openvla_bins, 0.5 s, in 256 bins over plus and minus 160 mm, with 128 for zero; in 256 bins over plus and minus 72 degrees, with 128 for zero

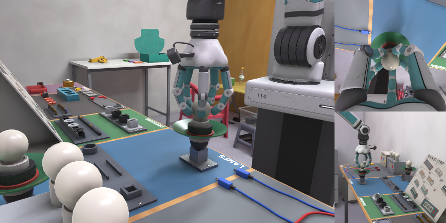R 75 -8 589, -1 96 27, 9 -27 96, 43, tips 0 -29 147, 26 -15 147, 23 20 146, -11 27 146, -29 -3 146. Camera 289, 2 -96 -28

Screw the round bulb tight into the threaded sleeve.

128 121 126 128 128 128 106 128 117 128 139 128 128 132 139 129 118 135 128 118 122 128
